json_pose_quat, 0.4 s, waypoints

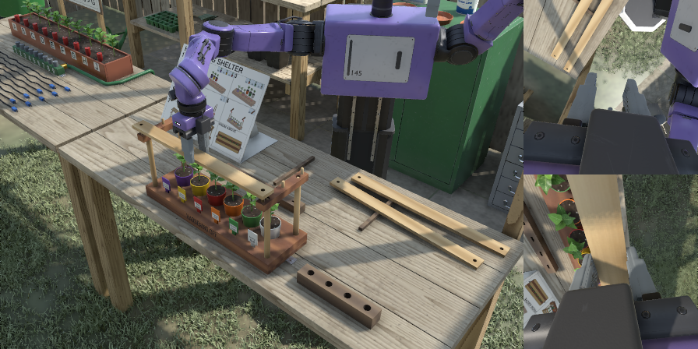R 580 -468 262, 0 0 -100, 82 -57 0, 39. L 311 99 562, 0 0 -100, -99 17 0, 36. Base. Camera 1683 -158 1008, -81 -10 -58, -12 99 -1
{"right": {"position": [0.580, -0.468, 0.262], "rotation": [0.001, -0.887, -0.462, 0.000], "gripper": 0.039}, "left": {"position": [0.311, 0.099, 0.562], "rotation": [0.000, 0.645, -0.764, -0.001], "gripper": 0.036}, "base": [0.000, 0.000, 0.000]}

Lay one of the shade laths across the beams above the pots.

{"right": {"position": [0.579, -0.468, 0.255], "gripper": 0.029}}
